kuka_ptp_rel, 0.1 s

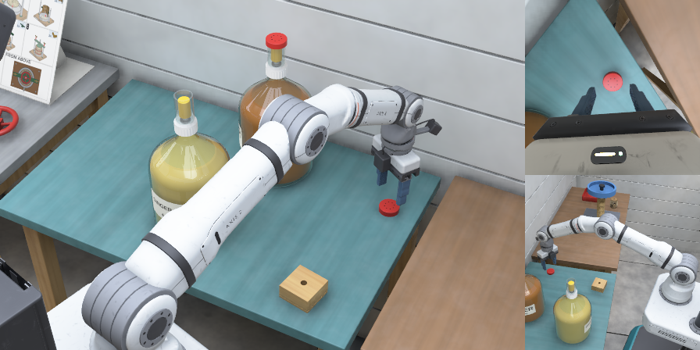R joints -2 69 51 0 61 20, 784 21 61, -1 0 -100, -31 -95 0, 62. Torso joints 453. Camera -419 -737 1353, 54 51 -67, 68 -73 -1

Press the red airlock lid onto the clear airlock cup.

PTP_REL {A1 0.03, A2 0.55, A3 0.10, A4 0.00, A5 -0.66, A6 -0.03}
